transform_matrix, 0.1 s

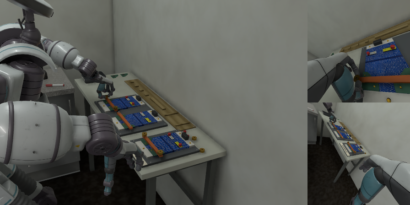R 297 -532 195, 0 0 -100, 83 56 0, 119, tips 21 -14 152, 30 130 154, 6 130 155. L 540 446 21, 0 1 -100, -88 -48 0, 7, tips 24 -38 133, 28 -76 135, 9 -54 83. Base. Camera 41 -1286 824, 39 82 -42, 91 -42 2
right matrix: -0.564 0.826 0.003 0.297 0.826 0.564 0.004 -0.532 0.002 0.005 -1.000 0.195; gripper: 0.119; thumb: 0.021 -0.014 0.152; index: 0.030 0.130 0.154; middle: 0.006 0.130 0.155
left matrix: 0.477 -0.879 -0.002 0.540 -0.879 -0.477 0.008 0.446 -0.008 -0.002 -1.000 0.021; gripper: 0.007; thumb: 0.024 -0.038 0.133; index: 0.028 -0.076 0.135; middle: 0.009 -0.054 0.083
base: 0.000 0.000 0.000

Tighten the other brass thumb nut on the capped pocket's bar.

right matrix: -0.564 0.826 0.003 0.297 0.826 0.564 0.004 -0.532 0.001 0.005 -1.000 0.195
left matrix: 0.182 -0.983 -0.001 0.541 -0.983 -0.182 0.002 0.447 -0.002 0.000 -1.000 0.022; gripper: 0.000; thumb: 0.027 -0.055 0.125; index: 0.030 -0.058 0.126; middle: 0.009 -0.054 0.079
